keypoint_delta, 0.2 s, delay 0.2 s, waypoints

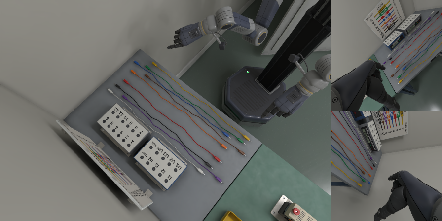R 22 846 645, -47 76 45, -78 -12 -61, 72, tips 15 -12 123, 16 105 124, 6 44 74, -10 40 66, -21 39 60. L 393 827 299, 0 100 0, 80 0 61, 72, tips 15 12 123, 16 -105 124, 6 -43 74, -10 -40 66, -22 -39 60. Base. Camera 1082, -4 94 34, 100 5 0

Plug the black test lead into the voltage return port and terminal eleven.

R507534501502471527508492532t500500500i500500500m500500500r500500500l501500501 L499500501497500497504500502t500500500i500500500m500500500r500500500l501500501
